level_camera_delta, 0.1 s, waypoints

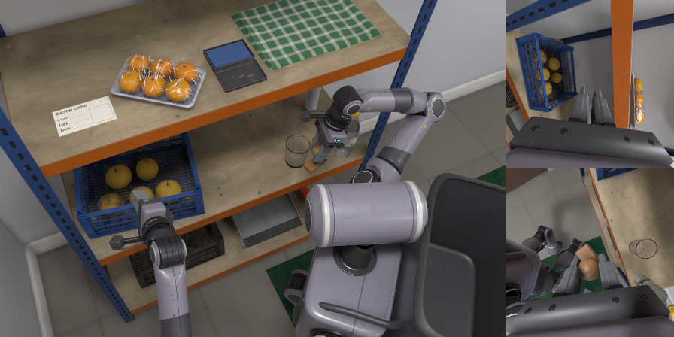R 217 1069 792, -25 96 -10, -23 4 97, 34. L -248 956 565, -46 34 82, 12 -89 44, 12. Camera 1428, 2 82 57, 100 -3 0

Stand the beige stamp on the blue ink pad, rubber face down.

R500499500500500500495 L500500500500500500500
